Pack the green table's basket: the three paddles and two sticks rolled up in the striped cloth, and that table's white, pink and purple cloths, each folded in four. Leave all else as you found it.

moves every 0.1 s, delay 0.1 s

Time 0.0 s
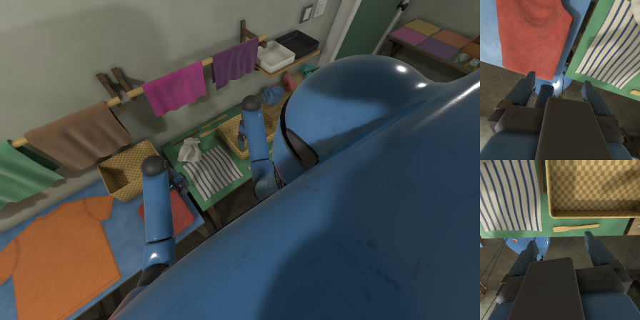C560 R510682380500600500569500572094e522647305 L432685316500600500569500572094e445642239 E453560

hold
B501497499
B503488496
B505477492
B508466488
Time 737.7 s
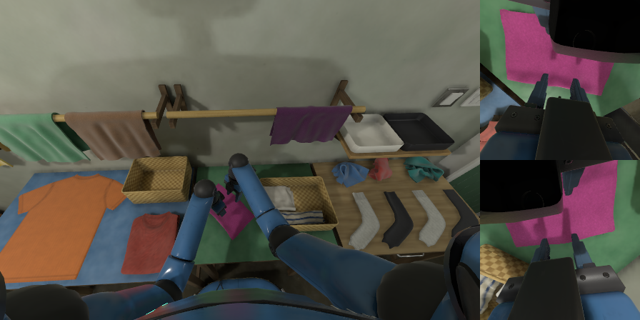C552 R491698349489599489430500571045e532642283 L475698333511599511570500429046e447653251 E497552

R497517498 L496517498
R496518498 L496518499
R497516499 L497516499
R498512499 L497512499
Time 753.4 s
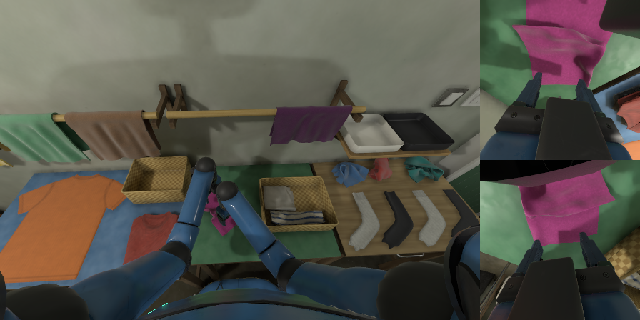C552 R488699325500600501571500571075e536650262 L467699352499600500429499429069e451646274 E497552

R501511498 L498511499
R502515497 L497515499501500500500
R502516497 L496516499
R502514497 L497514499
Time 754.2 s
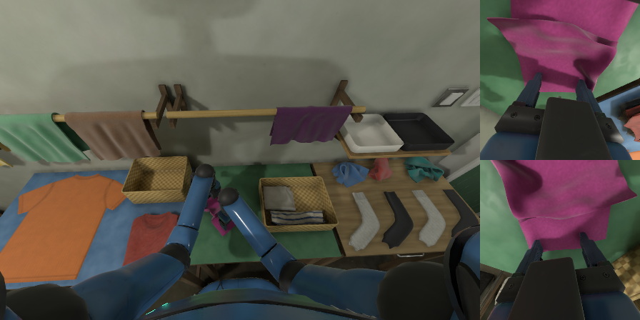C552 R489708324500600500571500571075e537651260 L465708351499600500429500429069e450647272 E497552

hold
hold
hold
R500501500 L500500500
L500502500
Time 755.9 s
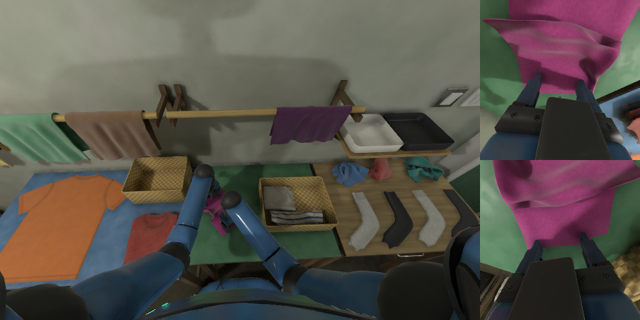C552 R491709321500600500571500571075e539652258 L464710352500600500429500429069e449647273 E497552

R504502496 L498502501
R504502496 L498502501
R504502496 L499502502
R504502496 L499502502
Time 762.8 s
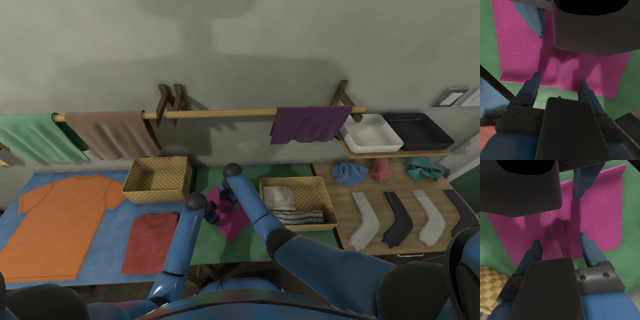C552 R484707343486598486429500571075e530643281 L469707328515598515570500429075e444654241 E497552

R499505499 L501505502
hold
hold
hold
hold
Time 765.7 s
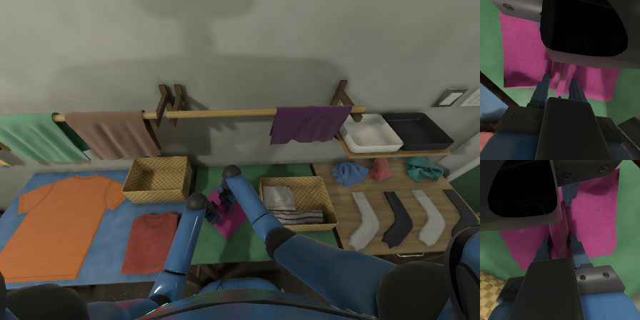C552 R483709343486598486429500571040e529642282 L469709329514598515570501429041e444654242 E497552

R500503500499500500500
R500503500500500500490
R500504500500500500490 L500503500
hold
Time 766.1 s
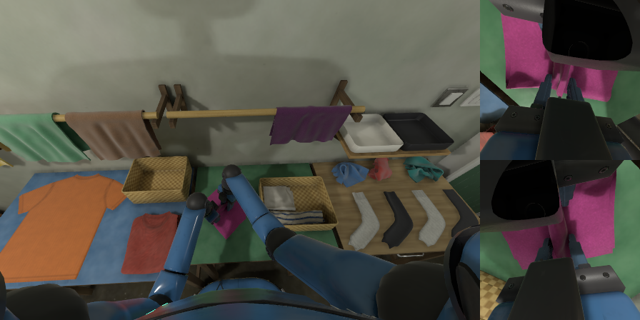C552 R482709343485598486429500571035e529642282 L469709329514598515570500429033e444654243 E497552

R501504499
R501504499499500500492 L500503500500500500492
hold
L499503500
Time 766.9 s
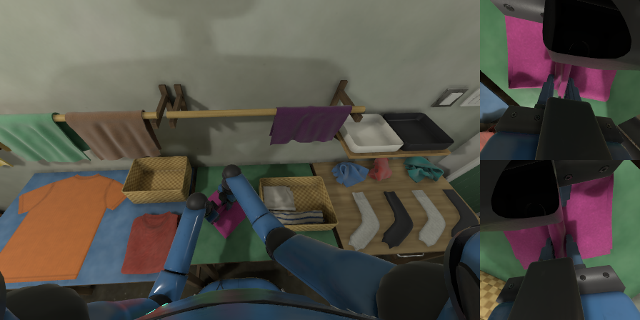C552 R482709343485598485429500571025e529642282 L469709329514598515570501429025e444654243 E497552

hold
R500503500
hold
hold
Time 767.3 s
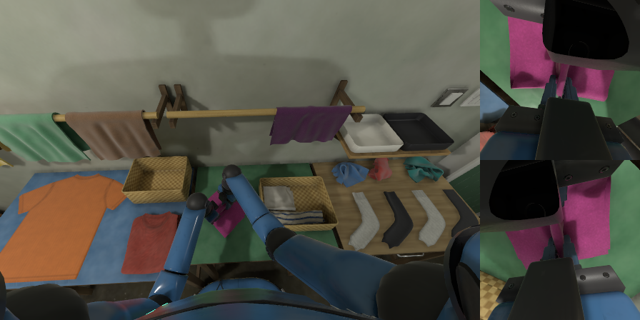C552 R482709343485598486429500571017e529642282 L469709330514598516570501429018e444654243 E497552

L500504499
R501504499500500500493 L500504499499500499492
hold
R500504499499500499500 L499503500
hold
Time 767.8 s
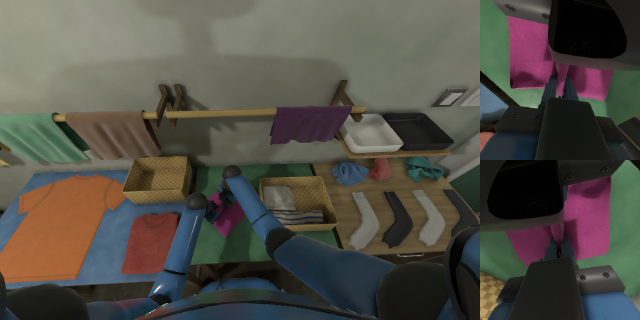C552 R482709343485598486429499571011e530642282 L469709330515598515570501429018e444654243 E497552

R501503499
L500504499
R501503499500500500495 L501504499500500500494
R500504499 L500503499
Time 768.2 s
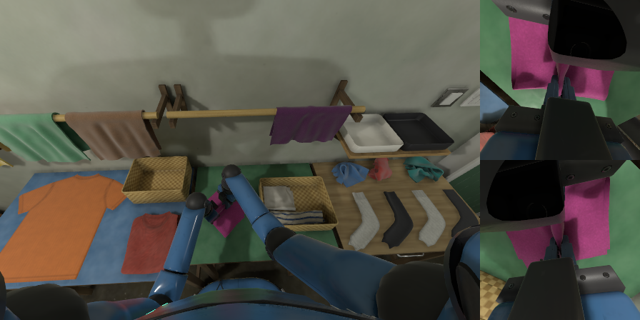C552 R482709343486598486429500571011e529642282 L469709330515598515570500429011e444654243 E497552

R500504499499500500500
hold
R501503499
L500504500499500500504
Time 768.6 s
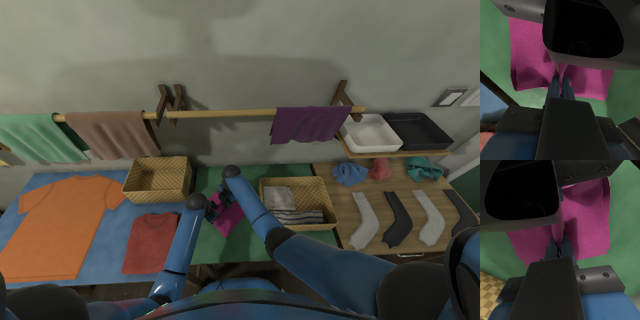C552 R482709343486598486429500571011e529642282 L469709330515598516570501429008e444654243 E497552

hold
L500503499
R500503500
hold
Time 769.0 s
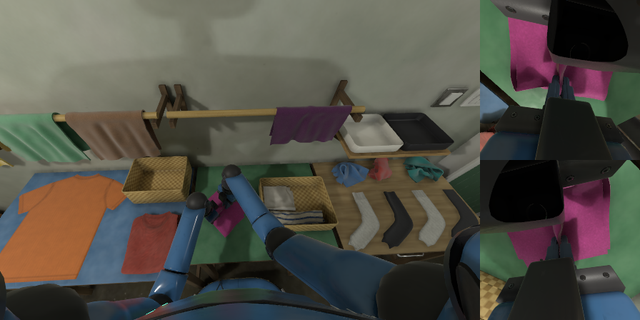C552 R482709343486598486429500571007e529642282 L469709330515598515571500429009e444654243 E497552

hold
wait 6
R501500499500500500500 L499500500500500500506
R501496499501500501500 L499496499501500501500
R500491500501500502500 L500491499501500502500
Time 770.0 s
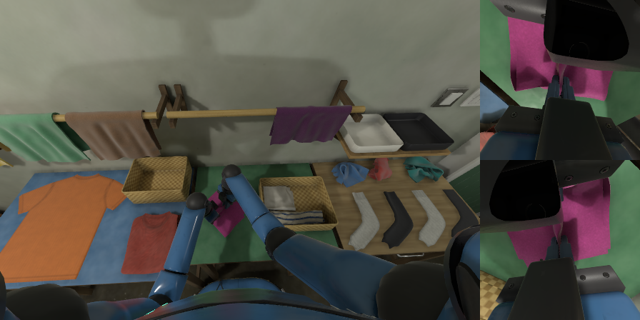C552 R482709343486598485429500571007e529642282 L469709329514598515570501429008e444654242 E497552

R500487500501500502500 L500488499501500502506
R500486500502500502500 L500486500501500502500
R500486500502500502500 L500485500502500502500
R501485500502500502500 L500485500502500502500
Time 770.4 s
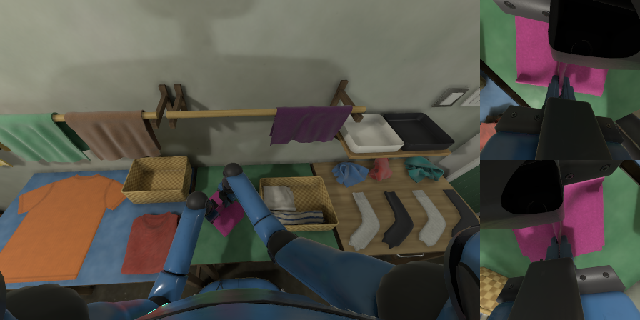C552 R482705342483598487429497571007e531644279 L469705329512598517571503429009e444654241 E497552

R501484500502500502500 L500485500502500502500
R500484500502500503500 L500485500502500502500
R500485500502500503500 L500485499502500502500
R501484500503500503500 L500484500503501503500
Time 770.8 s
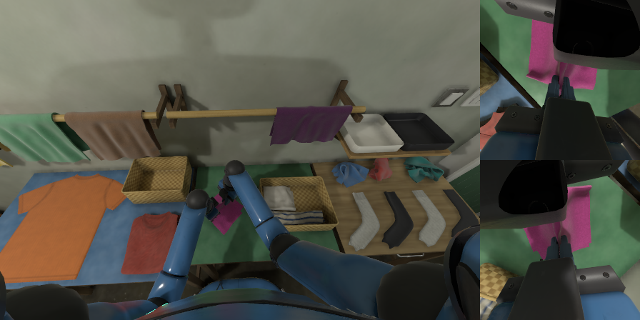C552 R483697342479597491430491571007e532645277 L469697329509598520570509429009e444654241 E497552

R501483501504501504500 L500483501504501505500
R502482501505503506500 L501482502505502506500
R503483501506503506500 L501482503506503506500
R503485501506503505500 L501484503506504506500
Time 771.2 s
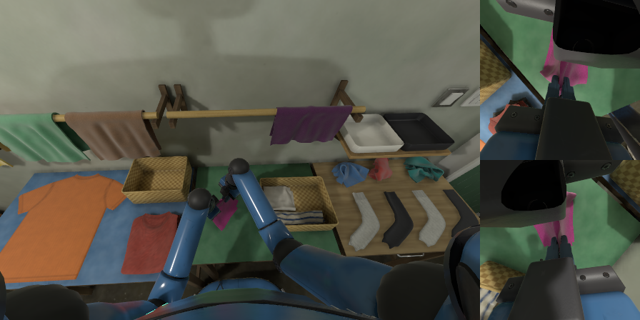C552 R483690343474597497431484571007e535647274 L469691329504597525569516429009e444654241 E497552

R503487502506504505500 L501487503506504505500
R503490503506505504500 L501491505506505503500
R504493504505506503500 L501493507505506503500
R504494505506507503500 L502494509505507503500
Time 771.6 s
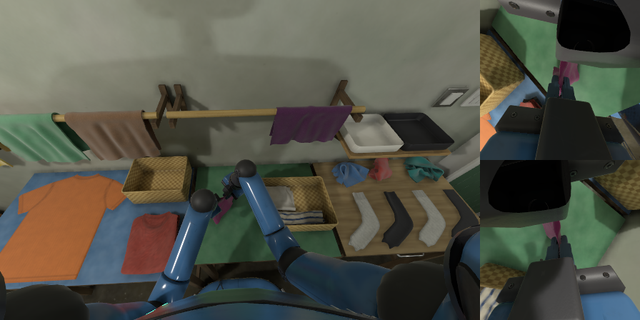C552 R484684344466594509438471573007e538649269 L470684331498593535562529427009e443654240 E497552

R505495506506507503500 L503495511506508503500
R506495508506508503500 L503495512506509503500
R507495508506509503500 L503495512506509503500
R507495508506509504500 L503496513506508504500
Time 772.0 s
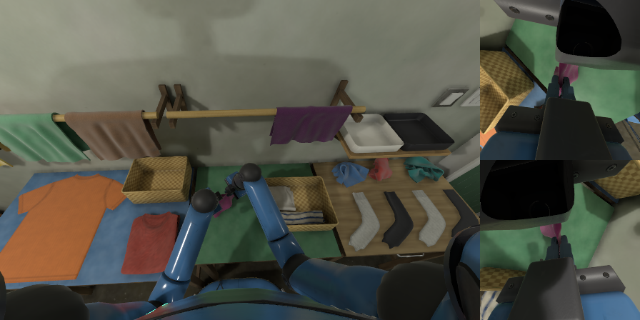C552 R487681346464591521448462576007e541650265 L471681336499590543551538423009e444654240 E497552

R507496508505509504500 L503496513505508504500
R506497508504508504500 L503496512505508503500
R505497507504507503500 L503497511505507503500
R504498505504505503500 L502498509504505503500
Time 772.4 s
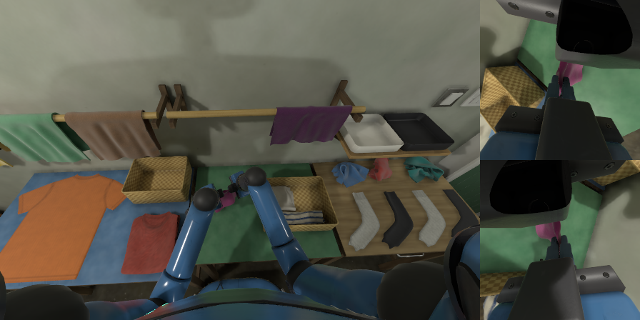C552 R490679350462587533461453579007e543652261 L472679342500586551538547420009e444654241 E497552

R503498504503504502500 L501498506502504502500
R502499502 L501498503501502501500
hold
hold
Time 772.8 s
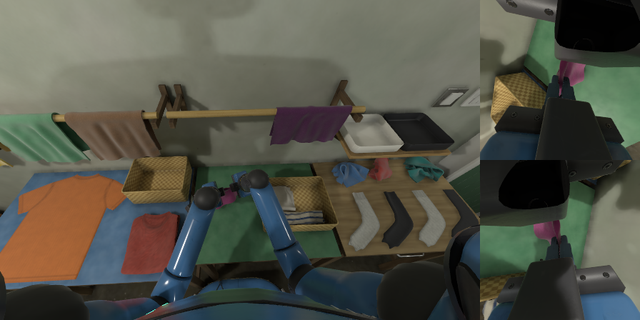C552 R491679352462584539467449579007e544652259 L473679345500584554532551420009e445654242 E497552

hold
hold
hold
hold
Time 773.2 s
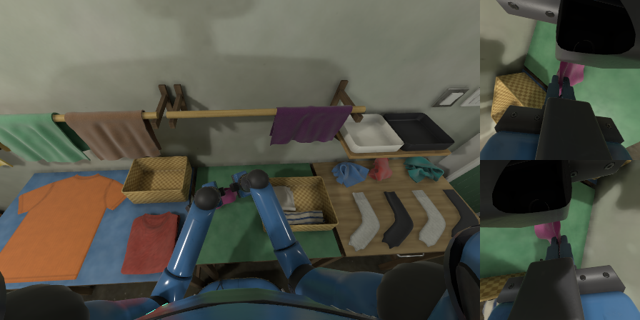C552 R491679352462584539467449579007e544652259 L473679345500584554532551420009e445654242 E497552

hold
R501499501 L500500501
R503499506502502501500 L503499507502502500500
R506498511503505501500 L506498514504504501500
R509498515504506501500 L508498519505506501500
R511497519506507501500 L509497522505507501500
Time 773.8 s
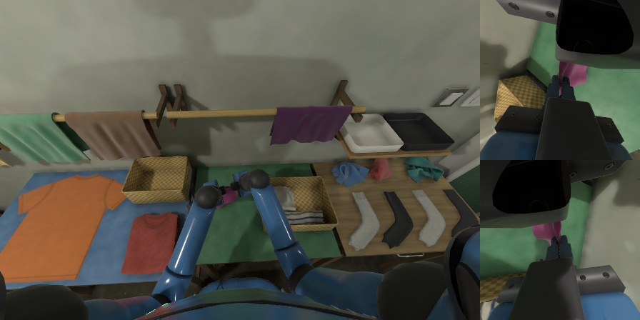C552 R493678354463583542471447579007e544652259 L474678348501582557529554421009e445654244 E497552

R512497521507508501500 L510497525506508501500
R512497521507508502500 L511496526507508501500
R513497521507508502500 L511497526507508502500
R514496521507508502500 L513497526507508502500
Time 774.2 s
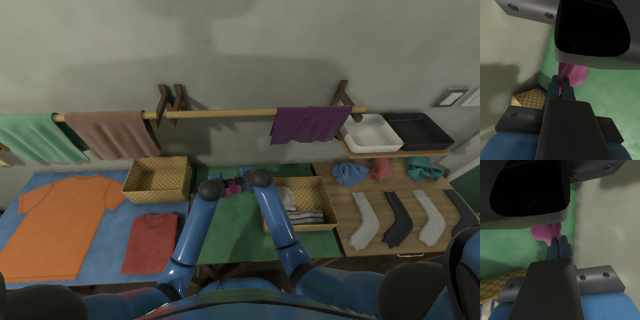C552 R497677362466578552479440577006e545652259 L478678357506578562521560423009e447653250 E497552

R514497521506507502500 L514497525507507501500
R515498520506507502500 L514497523506506501500
R516498517506506502500 L515498520505505501500
R516498514505504501500 L516499516505504501500
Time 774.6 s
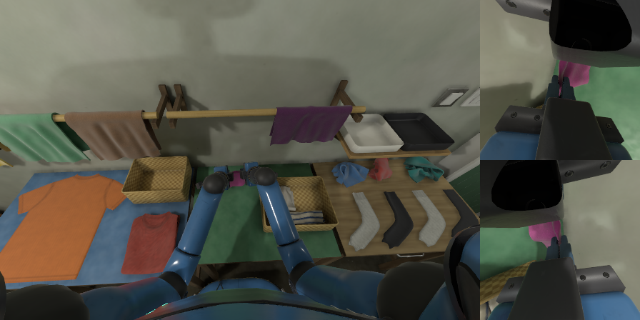C552 R504676373471571564491431572006e545652261 L485676370512571569510569428009e450652256 E497552

R517498511504503500500 L516499513504503501500
R517499510503502500500 L517499511503503500500
R519500509502502500500 L519499510503502500500
R520500509503502500500 L520500510502501500500
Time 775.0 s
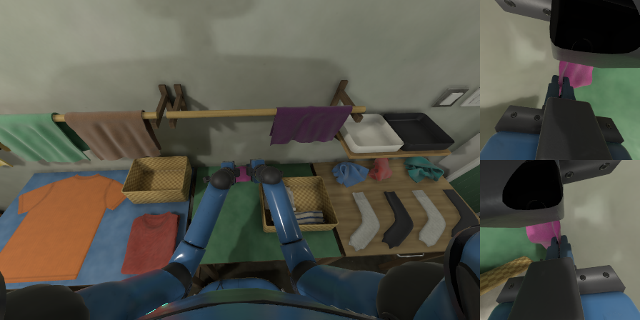C552 R512676378474567570495427568006e546652261 L493676377516567573505573432009e453650261 E497552

R522499509 L521499510502502500500
R523499509502501500500 L522499509502502500500
R523499508502501500500 L522499508502501500500
R523500507502501500500 L523500508502501500500
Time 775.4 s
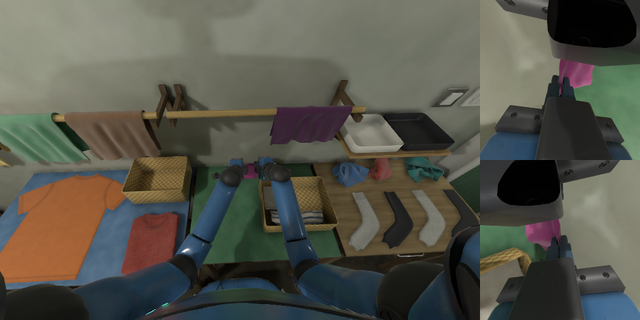C552 R521676382475564572496425566006e548652262 L502676381517564575503575434009e457648266 E497552

R524500506502502500500 L523500507
R524500505 L524499505501501500500
R524499504501501500500 L524499503502501500500
R524499503502500500500 L524500503
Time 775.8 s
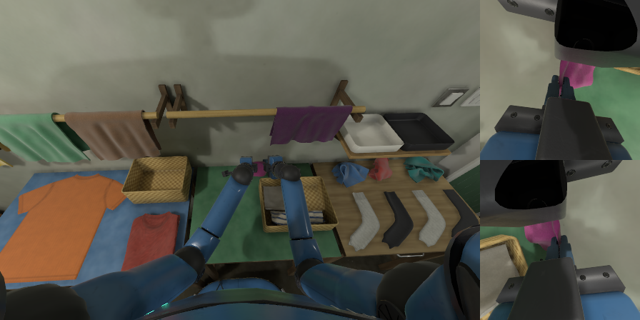C552 R532676385476563574498423564006e550652262 L513676384518563576503577436009e462646271 E497552

R524500502 L524500502501500500500
R524500501501500500500 L524499501
R524499501502500500500 L524499500501500500500
R524500501 L524500500502500500500
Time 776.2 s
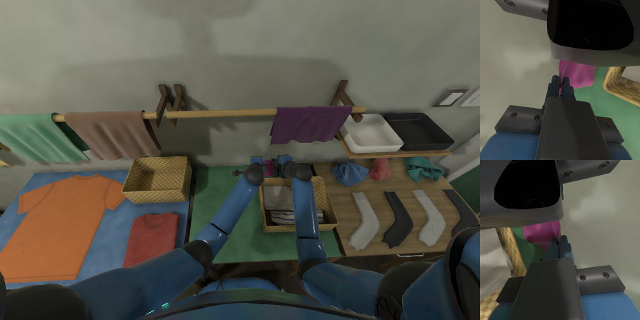C552 R543676386476561576498422562006e552652262 L524676385518561577502578438009e467643274 E497552

R525500501501501500500 L525500501
R526500501 L525500501
R525500501501500500500 L525500501501500500500
R524500501 L524500501
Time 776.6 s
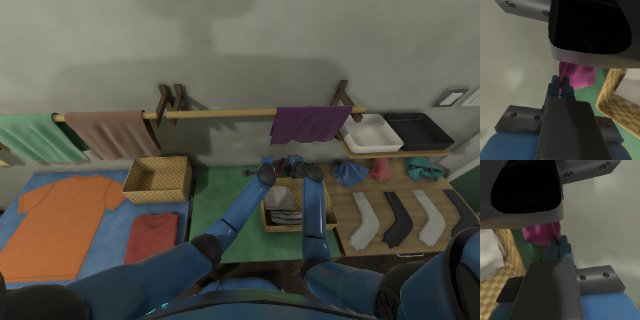C552 R554676386477560577498421561006e554651263 L535676385518560578502579439009e474639277 E497552

R524501501 L523500501
R524501501 L524500500
R525500499 L525501499
R526501497 L525501497
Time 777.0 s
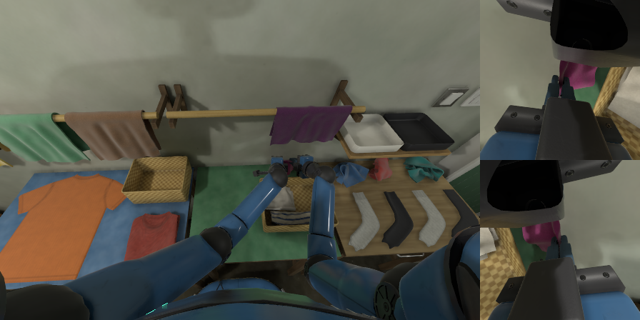C552 R565676386476559577498420560006e557651265 L545676386518559579502580440009e481634280 E497552

R526502495 L525502495
R525503493 L525503492
R520503490499500500500 L520503490499500500500
R515503489498500500500 L515503488498500500500
